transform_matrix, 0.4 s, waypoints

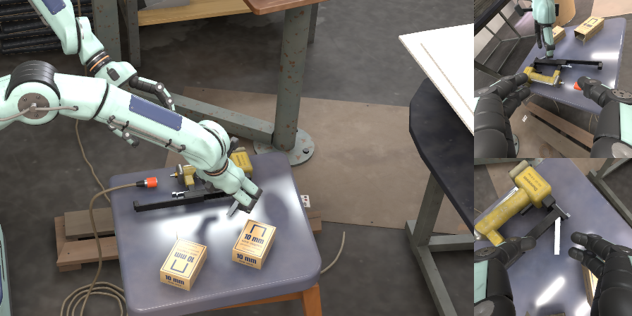R 845 -242 535, 32 30 -90, 66 -75 -2, 59, tips 0 -41 167, 15 40 169, -15 40 168. L 692 -55 629, 50 -64 -58, -86 -37 -34, 91, tips 0 58 177, 15 -56 178, -15 -56 178. Camera 450 -1473 1852, 23 70 -68, 96 -28 4
right matrix: 0.678 0.663 0.316 0.845 0.590 -0.748 0.304 -0.242 0.439 -0.020 -0.898 0.535; gripper: 0.059; thumb: 0.000 -0.041 0.167; index: 0.015 0.040 0.169; middle: -0.015 0.040 0.168
left matrix: -0.002 -0.864 0.503 0.692 -0.667 -0.374 -0.644 -0.055 0.745 -0.337 -0.576 0.629; gripper: 0.091; thumb: 0.000 0.058 0.177; index: 0.015 -0.056 0.178; middle: -0.015 -0.056 0.178

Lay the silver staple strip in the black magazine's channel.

right matrix: 0.699 0.530 0.480 0.842 0.357 -0.840 0.409 -0.235 0.620 -0.114 -0.776 0.546; gripper: 0.071; thumb: 0.000 -0.047 0.176; index: 0.015 0.046 0.177; middle: -0.015 0.046 0.178
left gripper: 0.090; thumb: 0.000 0.057 0.177; middle: -0.015 -0.057 0.178
